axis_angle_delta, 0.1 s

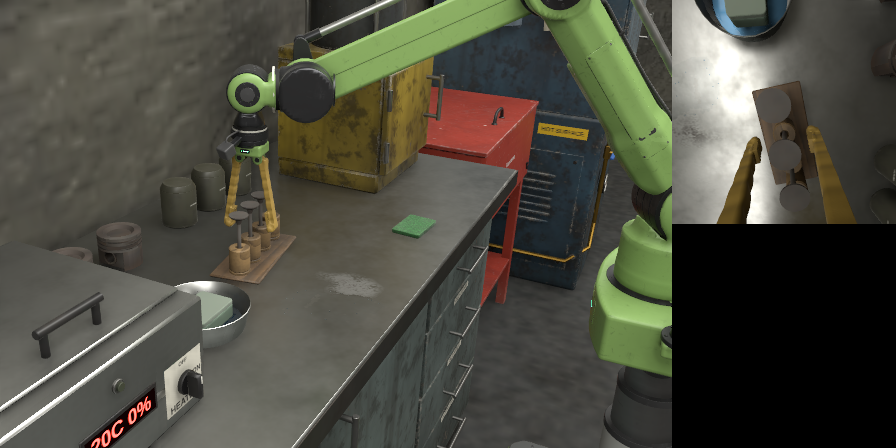R 772 387 87, 0 1 -100, 98 17 0, 68. Camera 88 1465 641, 39 -83 -40, -90 -44 3

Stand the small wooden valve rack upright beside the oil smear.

position: 0.0 0.0 -3.0; rotation: -0.43 0.87 0.24 0.1
